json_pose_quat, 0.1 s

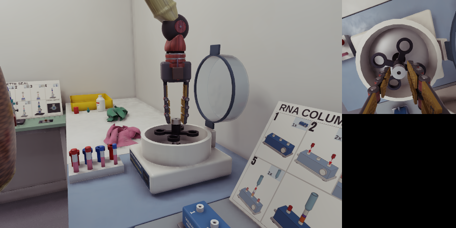R 631 -194 1011, 0 -1 -100, 86 -51 1, 38. Base. Camera 150 -755 1204, 61 75 -24, 77 -63 -1
{"arm": {"position": [0.631, -0.194, 1.011], "rotation": [0.003, 0.869, 0.494, 0.000], "gripper": 0.038}, "base": [0.000, 0.000, 0.000]}

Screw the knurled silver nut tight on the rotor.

{"arm": {"position": [0.630, -0.194, 1.011], "rotation": [0.005, 0.712, 0.702, -0.003]}}
